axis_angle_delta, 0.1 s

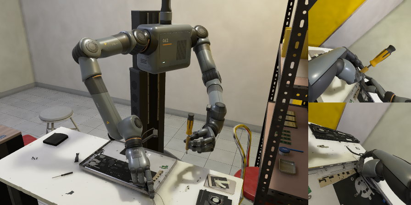R 548 -496 6, 27 -4 -96, 85 -46 26, 0, tips 35 77 95, 30 112 120, 6 40 65, -13 37 60. L 567 -309 122, -22 -98 -1, -98 22 0, 8, tips 17 -33 124, 25 -59 124, 6 -58 124, -14 -43 57. Camera 1070 -866 582, -73 57 -38, 61 79 1

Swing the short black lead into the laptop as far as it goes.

right position: -0.5 -0.4 -0.6; rotation: 0.32 0.95 -0.05 1.4; thumb: 0.0 0.0 0.0; index: -0.1 -0.6 0.3; middle: 0.0 0.0 0.0; ring: 0.0 0.0 0.0
left position: 0.1 -0.1 -0.1; rotation: 0.53 0.83 -0.16 0.1; gripper: 0.0; thumb: 0.1 -1.6 -0.5; index: -0.1 0.7 -0.2; middle: 0.0 1.0 -0.5; ring: 0.0 0.0 0.0
